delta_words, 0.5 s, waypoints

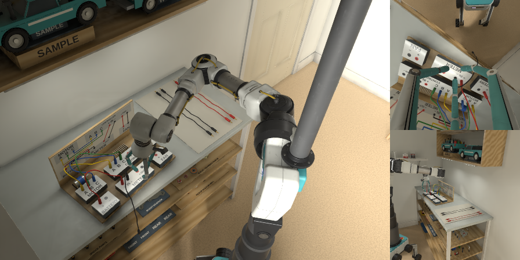R -157 1177 858, -7 99 8, -65 1 -76, 35, tips 0 -24 199, 20 12 199, -21 12 199. Base. Camera 2107, 3 73 68, 100 -4 0

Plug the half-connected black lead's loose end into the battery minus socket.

R right 44 down 40 near 108 tipaway 2 cw 35 tipleft 10 open 1t500499500i500500500m500500500 B500500500
